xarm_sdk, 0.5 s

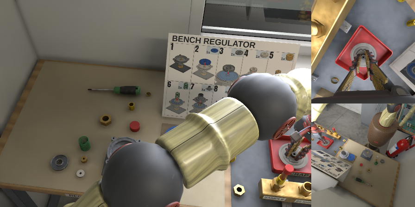R 507 -602 32, 1 0 -100, 79 61 1, 15. Camera -37 -179 950, 61 4 -79, 7 -100 1
arm.set_servo_cartesian([506.7, -602.3, 32.4, 179.6, 0.4, 127.7])
arm.set_gripper_position(99)

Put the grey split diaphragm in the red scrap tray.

arm.set_servo_cartesian([506.6, -603.0, 27.1, 179.6, 0.4, 127.7])
arm.set_gripper_position(61)
